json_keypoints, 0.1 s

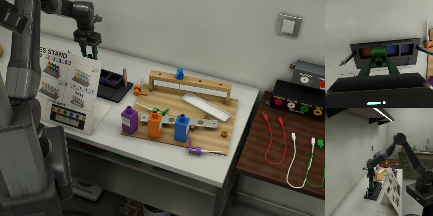R 525 -287 976, 0 0 -100, -64 -77 0, 44. Base. Camera -1065 -189 2095, 71 -19 -67, -25 -97 1
{"arm": {"points": [525.2, -286.2, 1096.0, 545.4, -262.0, 975.9, 504.3, -311.1, 976.2]}, "base": [0.0, 0.0, 0.000]}

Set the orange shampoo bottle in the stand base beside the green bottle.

{"arm": {"points": [525.8, -286.5, 1107.1, 545.8, -262.3, 986.9, 504.7, -311.3, 987.2]}, "base": [0.0, -0.1, 0.000]}
